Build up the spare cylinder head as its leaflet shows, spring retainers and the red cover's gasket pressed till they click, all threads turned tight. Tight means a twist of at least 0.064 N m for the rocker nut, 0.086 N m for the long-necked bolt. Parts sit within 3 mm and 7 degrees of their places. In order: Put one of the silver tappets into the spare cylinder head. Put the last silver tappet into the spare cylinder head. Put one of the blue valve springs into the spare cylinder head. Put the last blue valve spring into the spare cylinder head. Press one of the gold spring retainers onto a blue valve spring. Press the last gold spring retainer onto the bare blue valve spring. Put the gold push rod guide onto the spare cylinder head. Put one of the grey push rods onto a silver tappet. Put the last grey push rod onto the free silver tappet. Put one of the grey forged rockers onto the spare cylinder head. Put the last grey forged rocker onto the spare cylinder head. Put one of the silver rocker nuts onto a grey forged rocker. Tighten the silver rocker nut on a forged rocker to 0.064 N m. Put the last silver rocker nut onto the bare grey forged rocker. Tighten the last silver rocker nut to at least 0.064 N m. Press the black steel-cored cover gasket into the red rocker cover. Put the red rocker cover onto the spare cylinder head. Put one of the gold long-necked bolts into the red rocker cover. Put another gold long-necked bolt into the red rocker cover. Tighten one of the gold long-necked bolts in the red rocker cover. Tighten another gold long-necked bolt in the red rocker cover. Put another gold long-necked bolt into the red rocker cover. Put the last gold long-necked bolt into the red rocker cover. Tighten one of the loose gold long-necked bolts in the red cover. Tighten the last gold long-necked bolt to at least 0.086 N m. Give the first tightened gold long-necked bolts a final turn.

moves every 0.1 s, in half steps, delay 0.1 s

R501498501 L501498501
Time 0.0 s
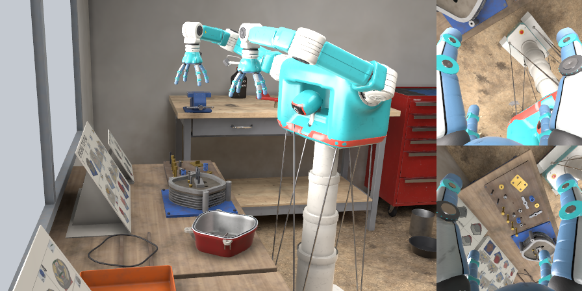C515 R474564759499600500547500412126t500427623i572500623m500572623r428500623e517523816 L530563680499600501452499588126t500573623i573500623m500427623r427500623e570517620

R501502501e497510500 L501502501
R503514500e494530500 L503514500e499522499
R503530500e493550501 L503530500e496542499
R500544500e493560501 L500544500e494552497
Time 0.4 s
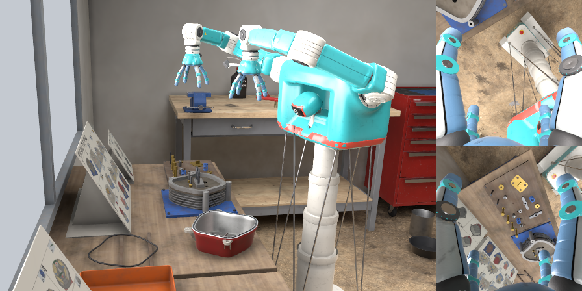C515 R474568759499600500547500412126t500427623i572500623m500572623r428500623e516529816 L530567680500600501452499588126t500573623i573500623m500427623r427500623e569521619

R500552500e493560501 L500552500e494554497
R501546501e496556501 L501544501e496550499
R501540501e496554501 L501540501e496548499
R501536501e494550500 L501536501e496544499
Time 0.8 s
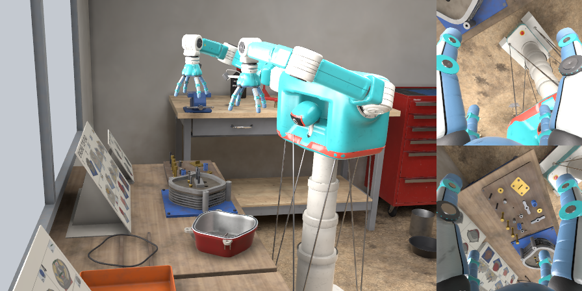C515 R474578759499600500547500412126t500427623i572500623m500572623r428500623e515542816 L530577680500600501452499588126t500573623i573500623m500427623r427500623e568533619

R503534500e497546500 L501534501e499540499
R503534500e496548499 L503534500e499542499
R501532501e496554499 L503534500e499544499
R501524501e493550498 L501524501e497538500
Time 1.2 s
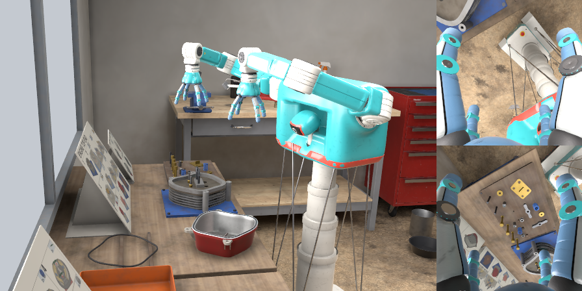C515 R474587759499600500547500412126t500427623i572500623m500572623r428500623e514553816 L530586680500600501452499588126t500573623i573500623m500427623r427500623e567542619

R501510501e494530497 L501508501e499520501
Re499512501
R503496500
hold
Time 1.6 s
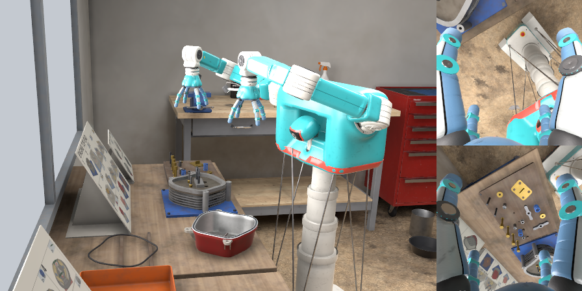C515 R474588759499600500547500412126t500427623i572500623m500572623r428500623e513557816 L530587680500600501452499588126t500573623i573500623m500427623r427500623e567544619

hold
hold
R503498500
R503498497497498500500
R503500494497494500500
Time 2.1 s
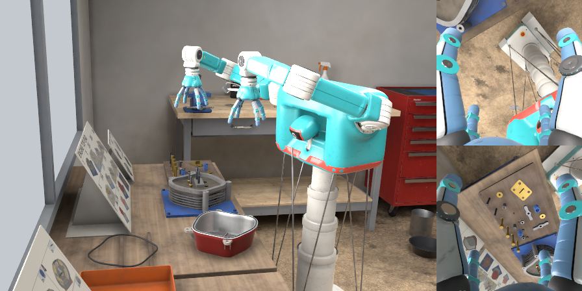C515 R474588759499600500547500412126t500427623i572500623m500572623r428500623e513557816 L530587680500600501452499588126t500573623i573500623m500427623r427500623e567544619

R502500493494490500500
R503500489493486501500
R504502487492484500500e503494500
R506504483492482500500e503492500
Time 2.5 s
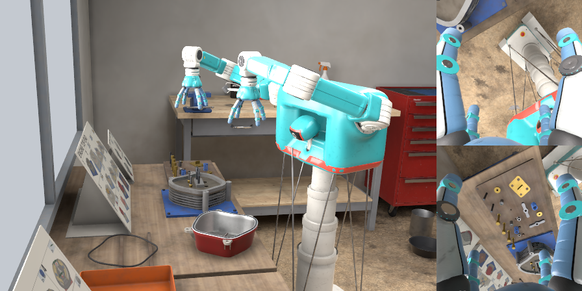C515 R474589757499600495555497416126t500427623i572500623m500572623r428500623e513557816 L530587680500600501452499588126t500573623i573500623m500427623r427500623e567544619

R505502479487478501500e504498504
R505502476486474503500e503498503
R508502473486472503500e503498503
R509502472483470503500e504498504
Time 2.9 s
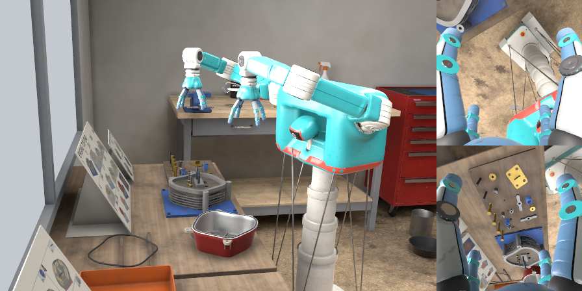C515 R475590751500599486569490428126t500427623i572500623m500572623r428500623e514556816 L530587680500600501452499588126t500573623i573500623m500427623r427500623e567544619

R509502469480468505500e506498506
R509502466479466507500e507498507
R510500465479464507500e504494501
R511498462476462510500e504494501
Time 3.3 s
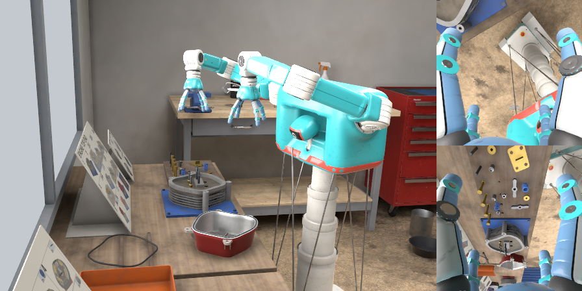C515 R476591744501596472585484450126t500427623i572500623m500572623r428500623e515555817 L530587680500600501452499588126t500573623i573500623m500427623r427500623e567544619

R511496459473462512500e506498506
R512494461471462514500e506498506
R513492459471462517500e508498509
R511490459470462521500e507494504
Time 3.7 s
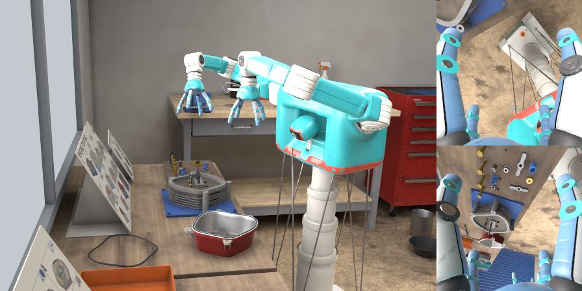C515 R479590734503589455597486480126t500427623i572500623m500572623r428500623e516555818 L530587680500600501452499588126t500573623i573500623m500427623r427500623e567544619

R509488458469464522500e507494504
R508484459467466526500e508494506
R506482460466468531500e508500509
R503480463466470533500e508500509
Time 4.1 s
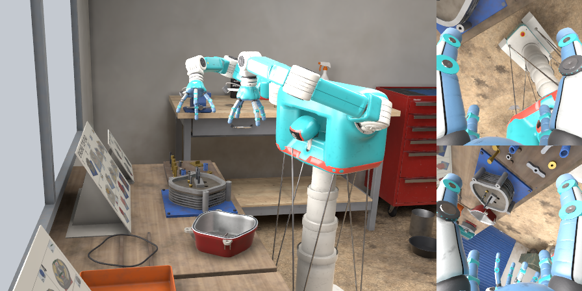C515 R480587724502577436600504509126t500427623i572500623m500572623r428500623e518554819 L530587680500600501452499588126t500573623i573500623m500427623r427500623e567544619

R501478466465472536500e508496506
R496474467465476539500e508494506
R492472472468482542500e508494506
R486474477470488546500e510496507
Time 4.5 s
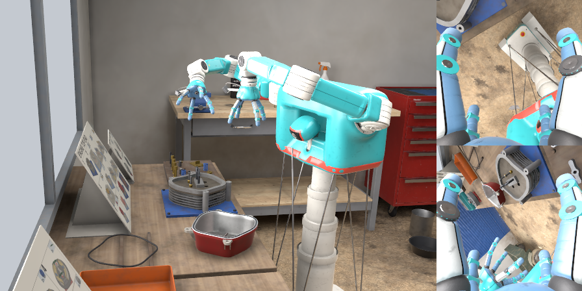C515 R479582716498558419590536523126t500427623i572500623m500572623r428500623e519553821 L530587680500600501452499588126t500573623i573500623m500427623r427500623e567544619

R483474483471492548500e511496509
R478472488474498550500e510498507
R470472492477506553500e508502509
R463476499479514553500e508502509
